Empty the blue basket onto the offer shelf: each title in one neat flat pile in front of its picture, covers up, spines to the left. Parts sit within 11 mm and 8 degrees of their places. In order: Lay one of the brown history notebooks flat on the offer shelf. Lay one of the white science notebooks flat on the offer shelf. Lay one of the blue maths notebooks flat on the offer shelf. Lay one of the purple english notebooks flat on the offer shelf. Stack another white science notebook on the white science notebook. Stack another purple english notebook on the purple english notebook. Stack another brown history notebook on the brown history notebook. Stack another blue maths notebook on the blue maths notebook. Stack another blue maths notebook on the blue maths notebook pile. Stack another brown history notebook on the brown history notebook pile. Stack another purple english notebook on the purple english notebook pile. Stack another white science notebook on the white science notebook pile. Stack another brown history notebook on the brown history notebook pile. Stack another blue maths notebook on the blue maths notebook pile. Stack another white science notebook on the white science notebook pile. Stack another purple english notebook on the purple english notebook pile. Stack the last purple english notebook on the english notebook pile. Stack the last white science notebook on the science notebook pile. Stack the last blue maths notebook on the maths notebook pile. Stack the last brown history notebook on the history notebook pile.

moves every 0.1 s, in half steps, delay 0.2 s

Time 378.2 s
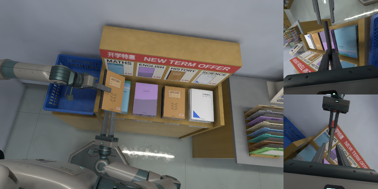C570 R479732310510485598573434483040e551732215 L477724333568574504427566517012e347679334

R503494524500500500460 L500496496
hold
hold
hold
L500498498500500500518
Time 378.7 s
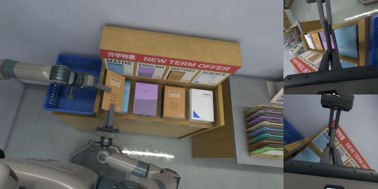C570 R480731317510485598573434483012e552732220 L477723333568574504427566517012e347680334

hold
hold
hold
R502498498 L498498498500500500540
R514508498 L488488498
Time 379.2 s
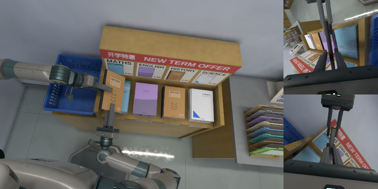C570 R480731317510486599573433483012e552732220 L477723333568574504427566517030e347679334

R534518499500500496500 L476474497
R570528498494500488500 L450452497
R606532499490498480500e594438486 L426436498
R638530497487498472500e620412483 L406428500
R654526498483498466500e626394481 L402434500
